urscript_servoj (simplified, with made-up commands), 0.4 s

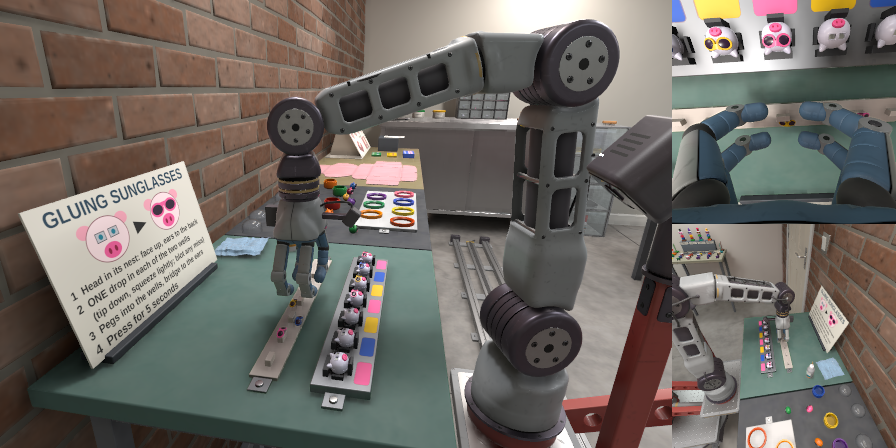R joints -16 -2 110 1 73 -72, 668 109 33, -3 0 -100, 3 100 0, 30, tips 18 -23 131, 18 23 130, -18 23 130, -18 -23 131. Torso joints 60. Camera 522 652 332, 17 -93 -32, -98 -18 1
servoj([-0.2794, -0.0290, 1.9214, 0.0088, 1.2824, -1.2637])
rq_move(194)
set_thumb([0.018, -0.023, 0.131])
set_index([0.018, 0.023, 0.130])
set_middle([-0.018, 0.023, 0.130])
set_ring([-0.018, -0.023, 0.131])
set_torso([0.060])

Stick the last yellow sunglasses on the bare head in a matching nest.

servoj([-0.2445, 0.1024, 1.8246, 0.0336, 1.3231, -1.3147])
rq_move(193)
set_ring([-0.018, -0.022, 0.131])
